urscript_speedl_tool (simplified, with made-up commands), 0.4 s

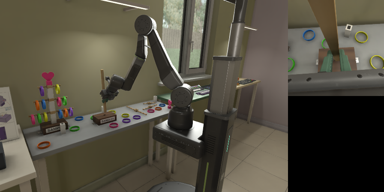R -262 364 1159, -44 72 53, 75 -3 66, 15. Base. Camera 522, 1 27 96, 100 -3 0

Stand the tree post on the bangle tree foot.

speedl(in_tool([-0.016, 0.006, 0.024, 0.01, 0.04, 0.06]), a=5)
rq_move(255)
set_base([0.000, 0.000, 0.000])
